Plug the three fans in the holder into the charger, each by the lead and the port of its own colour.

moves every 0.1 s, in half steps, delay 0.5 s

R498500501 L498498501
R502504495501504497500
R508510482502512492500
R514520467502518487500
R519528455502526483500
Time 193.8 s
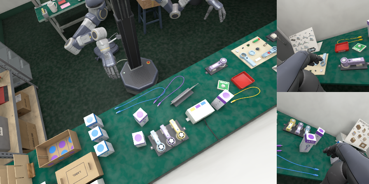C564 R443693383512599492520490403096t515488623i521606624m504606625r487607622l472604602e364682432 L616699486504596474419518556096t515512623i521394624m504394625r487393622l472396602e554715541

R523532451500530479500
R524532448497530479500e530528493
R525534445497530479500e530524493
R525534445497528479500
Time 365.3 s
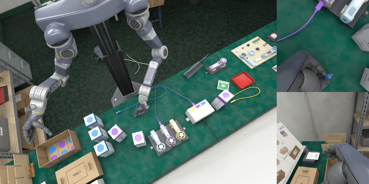C564 R352679276526571434407500463093t515493624i521601625m503600625r487601622l473598606e345696376 L466763329424555465440421507000t516463624i517446625m505460610r490459557l479460552e515704422

L529506486497472524500
L529506486495472523500
L529506486492472523500
L529506486491474521500
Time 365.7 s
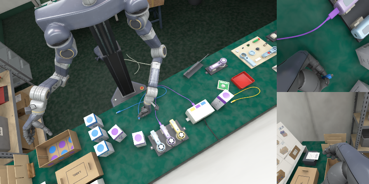C564 R352679276526571434407500463093t515493624i521601625m503600625r487601622l473598606e345696376 L473764325423541450456410494000t516463624i517446625m505460610r490459557l479460552e513705425

L524506489491476516500
L520506491492480514500
L515504494492486511500
L510502497494490506500
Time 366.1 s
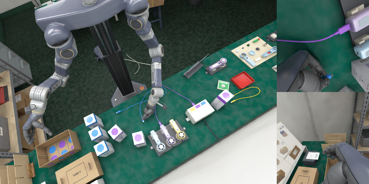C564 R352679276526571434407500463093t515493624i521601625m503600625r487601622l473598606e345696376 L480765320429525434476404490000t516463624i517446625m505460610r490459557l479460552e509707427

L504500500
L501498502
L501498502498500501500
hold
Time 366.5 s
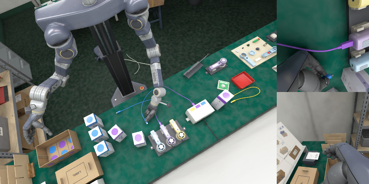C564 R352679276526571434407500463093t515493624i521601625m503600625r487601622l473598606e345696376 L485766317439512422490401493000t516463624i517446625m505460610r490459557l479460552e504708429

hold
L503500496503502501500
L506500490503504501500
L510500485501504502500
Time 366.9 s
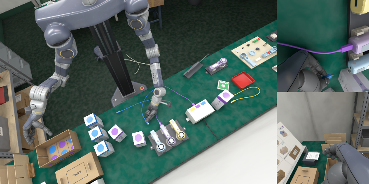C564 R352679276526571434407500463093t515493624i521601625m503600625r487601622l473598606e345696376 L486766316442510419491401494000t516463624i517446625m505460610r490459557l479460552e503708430

L513500482502504504500
L514500479504506503500
L514500479503506501500
L514500479503506501500
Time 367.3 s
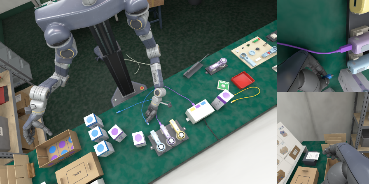C564 R352679276526571434407500463093t515493624i521601625m503600625r487601622l473598606e345696376 L486766315441510420492401494000t516463624i517446625m505460610r490459557l479460552e504708429

L512498480504504503500
L510498481504504503500
L509498484
L508498489
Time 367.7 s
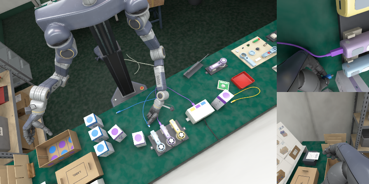C564 R352679276526571434407500463093t515493624i521601625m503601625r487601622l473598606e345696376 L489767311438510423493401492000t516463624i517446625m505460610r490459557l479460552e511706422

L506498494
hold
hold
hold
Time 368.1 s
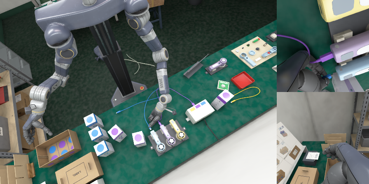C564 R352679276526571434407500464093t515493624i521601625m503600625r487601622l473598606e345696376 L491767306435511425495401490000t516463624i517446625m505460610r490459557l479460552e515703415

L502498499
L504498495e509492488
L506498494
L504498495
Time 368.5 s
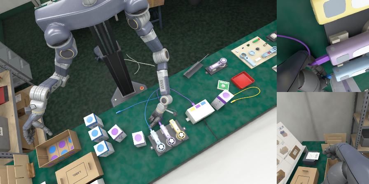C564 R352679276526571434407500463093t515493624i521601625m503600625r487601622l473598606e345696376 L492767305435511425495401490000t516463624i517446625m505460610r490459557l479460552e516702412

L504498498500494500500m500498503
L502498499500486500500m500496504
L502498499500482500500m499495505
L502498499499480498500m499494506
R501498502 L502498499499480498500m499493507
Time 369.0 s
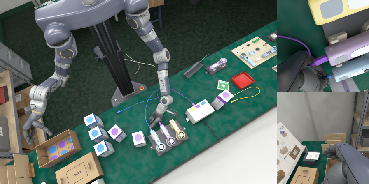C564 R352679276526571434407500463093t515493624i521601625m503600625r487601622l473598606e345696376 L492767304435511425495401490000t516463624i517446625m505460610r490459557l479460552e517701411

L504498498500482500500
L505496497498488501500
L508496498
hold
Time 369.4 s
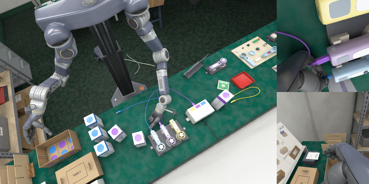C564 R352679277526571434407500463093t515493624i521601625m503600625r487601622l473598606e345696376 L492767304441511420496401489000t515463624i517446625m505460611r490459557l479460552e516702413

L508498498500498500500
hold
hold
L511496499
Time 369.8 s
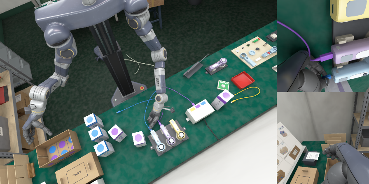C564 R351679276526571434407500464093t515493624i521601625m503600625r487601622l473598606e345696376 L492767304451511414497401489000t516463624i517446625m505460611r490459557l479460552e513704417

L513496500
L515498499
L515498499
Lm500499500
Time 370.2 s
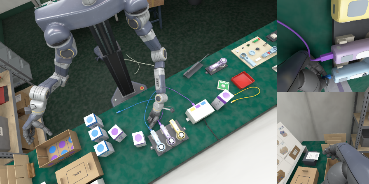C564 R352679276526571434407500464093t515493624i521601625m503600625r487601622l473598606e345696376 L492767304451511414497401489000t516463624i517446625m505459611r490459557l479460552e513704417

Lm500498501
hold
Lm500497503
Lm500497505
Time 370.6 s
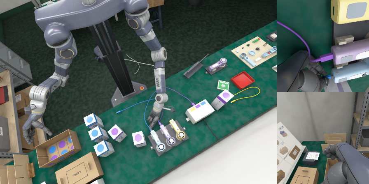C564 R351679276526571434407500464093t515493624i521601625m503600625r487601622l473598606e345696376 L492767304451511414497401489000t515463624i517445625m505459611r490459557l479460552e513704417

hold
hold
hold
hold
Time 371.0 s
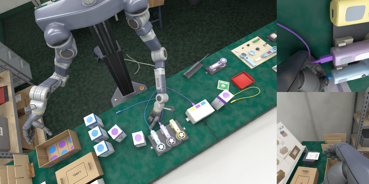C564 R352679276526571434407500463093t515493624i521601625m503600625r487601622l473598606e345696376 L493767304451511414497401489000t515463624i517446625m505459610r490459557l479460552e513704417

hold
hold
L509496495
hold
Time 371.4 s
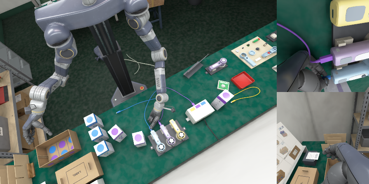C564 R351679276526571434407500463093t515493624i521601625m503600625r487601622l473598606e345696376 L493767304451511414497401489000t515463624i517446625m505460611r490459557l479460552e513704417

L511496494
hold
hold
hold
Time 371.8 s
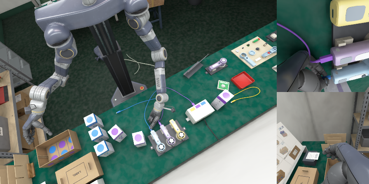C564 R352679276526571434407500463093t515493624i521601625m503600625r487601622l473598606e345696376 L493767304451511414497401489000t515463624i517446625m505460611r490459557l479460552e513704417

L511496494
hold
L510496497t502490497i502510496m500499500
L504498500500500500500t500498500i500502500m500500499
L501500502t500501500i500499500m500501500
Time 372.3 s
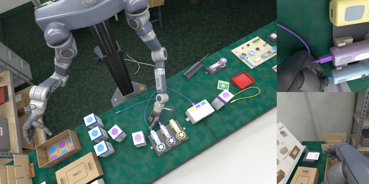C564 R352679276526571434407500463093t515493624i521601625m503600625r487601622l473598606e345696376 L493767304451511414497401489000t515463624i517446625m505460611r490459557l479460552e514704416

L499498503t500502500i500498500m500500501
L499498503497502499500t500503499i500497499
L499498503496508497500
L497498504496512497500t499502500i499497500m501503483r500500503l500501502
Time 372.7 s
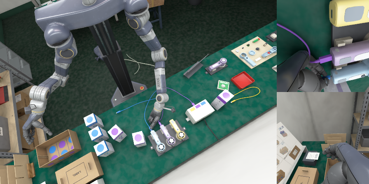C564 R352679276526571434407500463093t515493624i521601625m503600625r487601622l473598606e345696376 L493767304451511414497401489000t515464624i517446625m505459611r490459557l479460552e514704416

L497498504495512498500i499497501m501503476r500501504l501502503
L499498503494512497500m501499472l500501505e510494490
L501498502495514496500m500496481
L501498502495512496500m500497491r500500502l500500502
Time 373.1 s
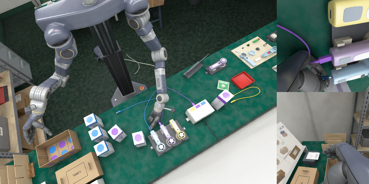C564 R352679276526571434407500463093t515493624i521601625m503600625r487601622l473598606e345696376 L493767304449511414496401490000t516466624i517443625m505460611r490459557l479460552e513704417

Li500499500m500497494r500500502l501500502
Lr500500502
Lr500500502l500500502
Lr500500502
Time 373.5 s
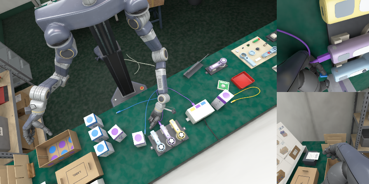C564 R352679276526571434407500463093t515493624i521601625m503600625r487601622l473598606e345696376 L492767304442509419493400494003t515468624i516440626m506461584r490460561l479461556e514703416

L498498505t500504500i499495500m500499499
L491498516502502499500r500500502
L480494527502502495500
L473488535501504490500
L472482531503506485500
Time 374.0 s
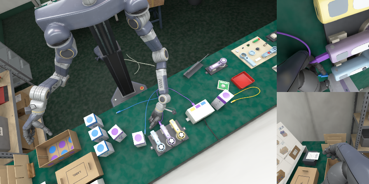C564 R352679276526571434407500463093t515493624i521601625m503600625r487601622l473598606e345696376 L492767304439508421492400496005t515468624i516439626m506457576r490460564l479461559e515703415

L480476518505508477500
L486472508509510470500
L489470501510510467500e521490489
L489470501510510467500e520490482
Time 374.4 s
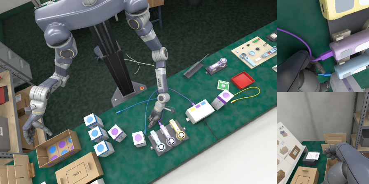C564 R352679276526571434407500463093t515493624i521601625m503600625r487601622l473598606e345696376 L490766307439510422490401495011t515471624i515435626m506456575r490460566l478461560e514704418

L488470502508510468500e516492480
L489472501507510467500e515490474
L491480500507510467500
L495488498508510468500
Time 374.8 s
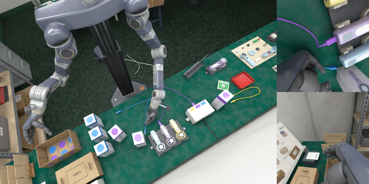C564 R352679277526571434407500464093t515493624i521601625m503600625r487601622l473598606e345696376 L485762312437524426473404492012t515472624i515434626m506456575r490460566l478461560e514704423

L496494497510510467500
L498498496509510466500
L498498496507510467500e508482452
L496500497508510468500
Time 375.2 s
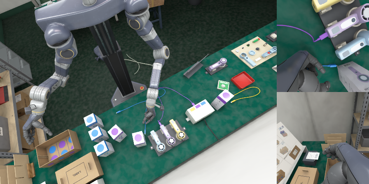C564 R352679276526571434407500463093t515493624i521601625m503600625r487601622l473598606e345696376 L483757312440544433449415490012t515472624i515434626m506456575r490460566l478461560e517702418

L498500496508510468500
L498500496508510468500
L496502497510510467500
L496504497510510467500e487480448
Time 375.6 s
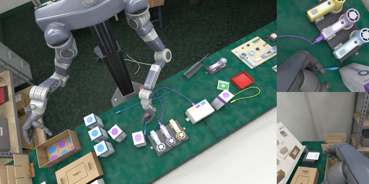C564 R352679276526571434407500464093t515493624i521601625m503600625r487601622l473598606e345696376 L482756311449562441428431489012t515472624i515434626m506456575r490460566l478461560e519700410

L498504496507510467500
L498506496507510467500
L496508497510510467500
L496508497509510470500
